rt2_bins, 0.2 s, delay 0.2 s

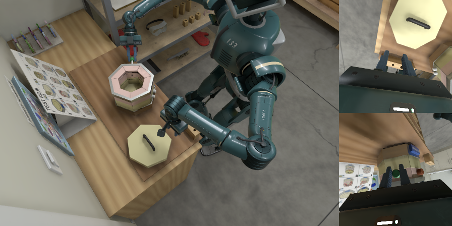R 517 -191 933, 11 75 -65, -99 14 -1, 21. L 401 278 991, 0 0 -100, 51 -86 0, 36. Base. Camera 509 635 1872, -11 -44 -89, -98 21 2

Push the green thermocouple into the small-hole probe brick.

0 130 137 128 128 128 128 229 128 128 128 128 128 128 172 128 128 128
